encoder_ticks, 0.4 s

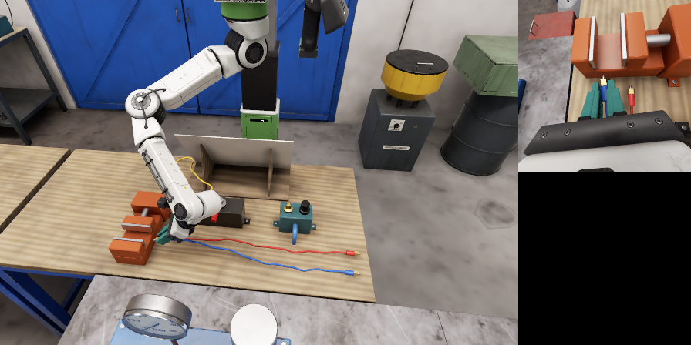R joints 54 76 -117 90 -140 93 132, 778 -224 79, 10 -70 -71, -99 -15 1, 14. Torso joints 589. Base. Camera 1309 155 900, -73 -9 -68, -11 99 -1
2660,2918,716,3074,452,3106,3551,14,589,0,0,2048

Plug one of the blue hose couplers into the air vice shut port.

2787,3033,723,3253,494,2986,3413,0,589,0,0,2048
